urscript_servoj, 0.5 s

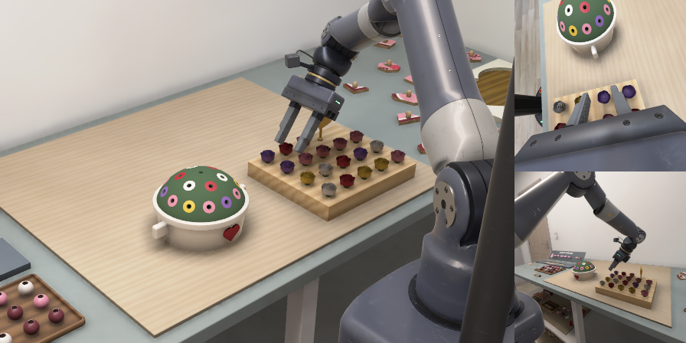R joints 27 58 63 32 81 -131, 558 -126 110, -2 60 -80, 100 4 0, 40. Torso joints 530. Base. Camera -461 935 881, 63 -60 -50, -68 -74 3
servoj([0.4765, 1.0049, 1.0998, 0.5557, 1.4141, -2.2861])
rq_move(161)
set_torso([0.530])
set_base([0.000, 0.000, 0.0000])

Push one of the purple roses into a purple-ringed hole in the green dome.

servoj([0.4726, 1.0480, 1.0994, 0.5653, 1.3832, -2.3045])
set_base([0.000, 0.000, -0.0003])
